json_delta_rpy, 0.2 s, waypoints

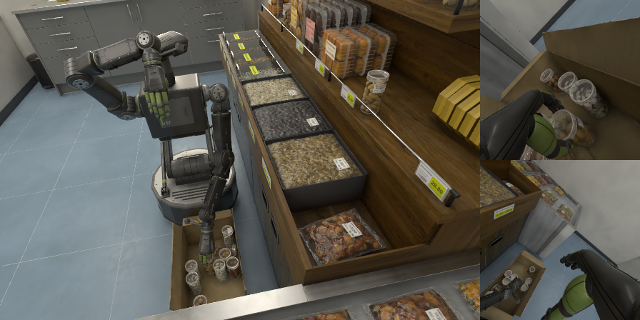R 360 13 920, 0 0 -100, 100 0 0, 96, tips 15 -12 123, 21 106 124, 4 106 125, -13 107 122, -28 104 102. L 510 23 139, 5 0 -100, -96 26 -5, 54, tips 16 -12 125, 24 -80 126, 7 -82 125, -10 -40 61, -21 -39 55. Camera 1291 162 1419, -75 8 -66, 17 98 -8

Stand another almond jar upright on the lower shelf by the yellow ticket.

{"right": {"position": {"x": -0.2, "y": 0.1, "z": 0.0}}, "left": {"position": {"x": -3.4, "y": -2.8, "z": 10.2}, "rotation": {"roll": 0.0, "pitch": -0.1, "yaw": 0.0}, "grip": 0.40, "thumb": {"thumb_x": 0.9, "thumb_y": -26.8, "thumb_z": -5.0}, "index": {"index_x": -1.3, "index_y": 12.2, "index_z": -1.7}, "middle": {"middle_x": -0.2, "middle_y": 15.5, "middle_z": -3.7}, "ring": {"ring_x": -0.1, "ring_y": -0.1, "ring_z": -1.3}, "little": {"little_x": -0.1, "little_y": 0.0, "little_z": -0.7}}}
